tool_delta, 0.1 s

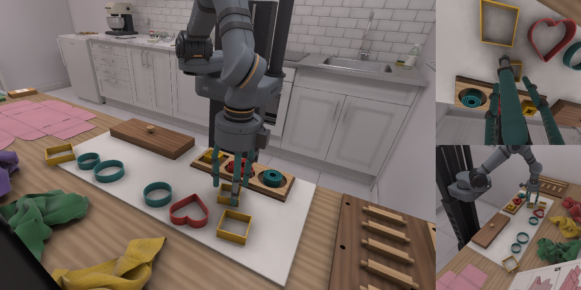R 54 397 467, 0 100 0, -84 0 -55, 74. Camera 437, 2 50 86, 100 -4 0

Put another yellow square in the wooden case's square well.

R500500505500500500500
